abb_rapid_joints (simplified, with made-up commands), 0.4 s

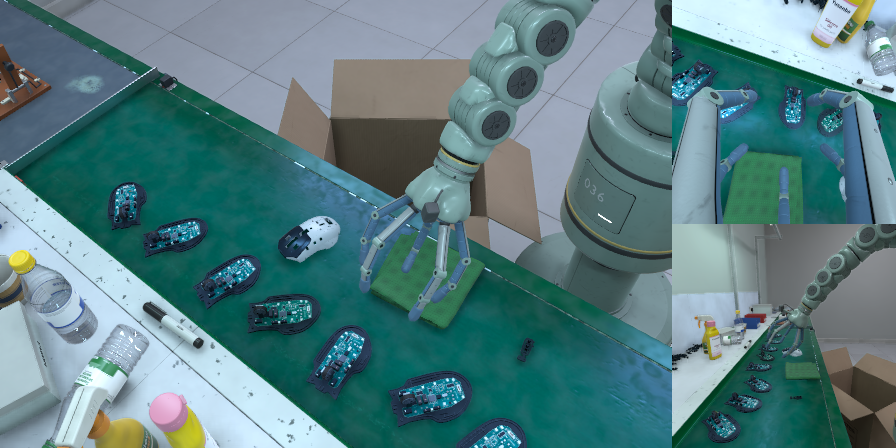R joints -1 10 4 26 12 5 92, 639 29 885, 55 13 -82, -21 -93 -29, 121, tips 0 -73 192, 61 -20 192, 38 52 192, -37 51 192, -61 -20 192. Torso joints 20. Camera 912 446 1657, -25 -58 -78, -87 49 -8
MoveAbsJ [-1.0,9.7,4.2,25.9,11.8,4.7,91.7], v10, fine, tool0;
g_MoveTo 121.4;
Set_thumb [0.0,-72.9,192.4];
Set_index [60.9,-19.8,192.1];
Set_middle [38.1,52.5,192.1];
Set_ring [-37.0,51.0,191.9];
Set_little [-61.3,-19.9,192.0];
Set_torso [19.9];

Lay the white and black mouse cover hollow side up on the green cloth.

MoveAbsJ [4.4,12.4,8.1,22.1,6.5,7.4,82.1], v300, fine, tool0;
g_MoveTo 134.0;
Set_thumb [0.0,-73.3,191.1];
Set_index [69.9,-22.8,191.0];
Set_middle [43.1,59.5,191.1];
Set_ring [-43.0,59.0,190.9];
Set_little [-70.3,-22.9,191.0];
